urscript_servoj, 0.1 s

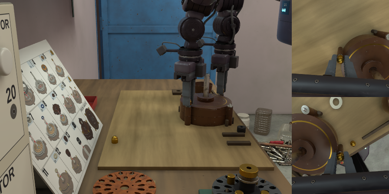R joints 110 20 -120 130 -61 0 45, 306 -64 926, 1 0 -100, -51 -86 -1, 17. L joints 115 14 -129 107 -53 14 -32, 430 59 927, 0 0 -100, -51 -86 0, 17. Torso joints 761. Base. Camera 552 954 1214, 0 -96 -29, -100 0 0
servoj([1.9168, 0.3448, -2.0950, 2.2628, -1.0590, -0.0011, 0.7922]) # right
rq_move(216) # right
servoj([1.9988, 0.2475, -2.2532, 1.8625, -0.9192, 0.2451, -0.5523]) # left
rq_move(216) # left
set_torso([0.761])
set_base([0.000, 0.000, 0.0000])

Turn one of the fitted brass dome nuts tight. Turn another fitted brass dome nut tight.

servoj([1.8733, 0.3639, -2.0589, 2.2508, -1.1020, -0.0074, 1.2192]) # right
rq_move(234) # right
servoj([1.9946, 0.2517, -2.2511, 1.8658, -0.9216, 0.2306, -0.9896]) # left
rq_move(235) # left
set_base([0.000, 0.000, -0.0003])
